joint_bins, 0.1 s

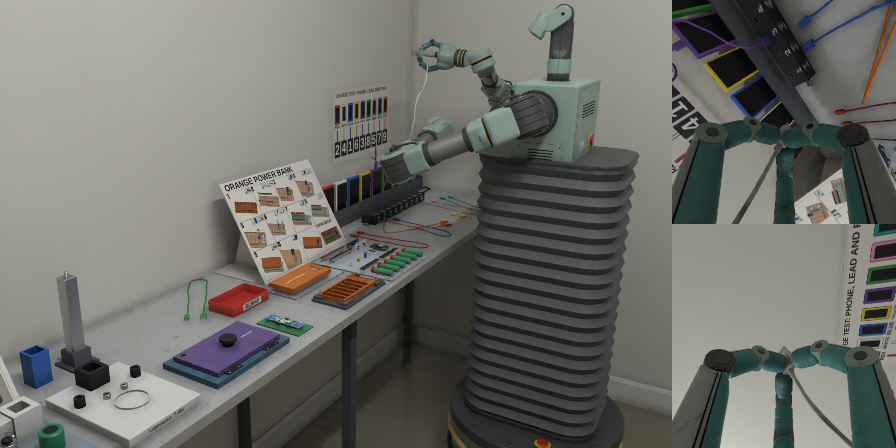R joints 81 43 -48 135 52 -112 -46, 568 -212 585, 100 1 8, 6 61 -79, 10, tips 0 -6 132, 14 8 132, -14 8 132. L joints 64 16 -77 118 66 -122 120, 537 -7 192, 70 -11 -71, -70 9 -71, 7, tips 0 8 131, 12 -6 132, -12 -6 133. Torso joints 384. Base. Camera -462 1926 679, 52 -81 -29, -84 -54 0

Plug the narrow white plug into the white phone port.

118 133 135 128 136 130 148 0 128 128 128 128 128 128 128 128 128 131 129 129 128 135 122 132 11 128 128 128 128 128 128 128 128 128 128 128 128 128
